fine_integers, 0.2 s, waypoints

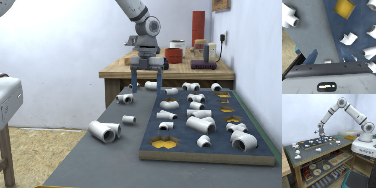R 595 172 98, -5 -10 -99, 87 -49 1, 80. Base. Camera 404 -880 349, 16 96 -24, 99 -16 -1
59471,17172,9849,26539,15585,-1386,8019,0,0,0

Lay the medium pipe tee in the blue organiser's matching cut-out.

57317,22442,9926,23293,19326,-1897,8019,-5,0,-1
